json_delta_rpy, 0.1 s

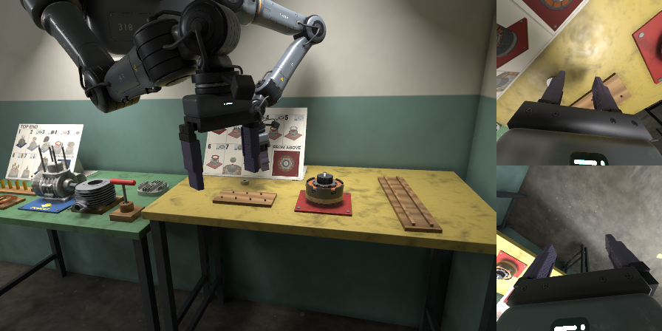R 603 -45 275, 2 3 -100, 15 -99 -3, 94. L 83 338 86, 5 10 -99, 99 -11 4, 52. Base. Camera 1041 -244 431, -84 46 -29, 49 87 -4

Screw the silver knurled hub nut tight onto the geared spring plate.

{"left": {"position": {"x": -16.1, "y": -9.8, "z": -8.6}, "rotation": {"roll": -1.6, "pitch": 0.7, "yaw": 2.6}}}
